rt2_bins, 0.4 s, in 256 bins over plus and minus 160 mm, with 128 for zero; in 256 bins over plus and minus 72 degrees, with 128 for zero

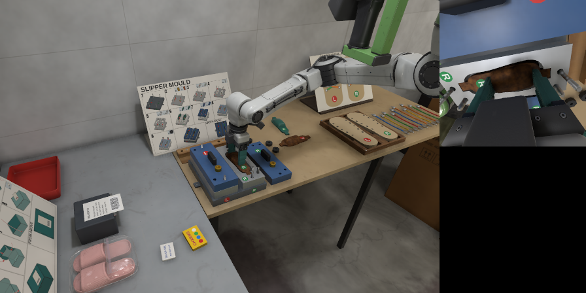R 722 357 45, 0 0 -100, 100 4 0, 71. Base. Camera -56 762 717, 75 -32 -58, -39 -92 1

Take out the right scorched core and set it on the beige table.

0 128 128 146 128 128 128 89 128 128 128
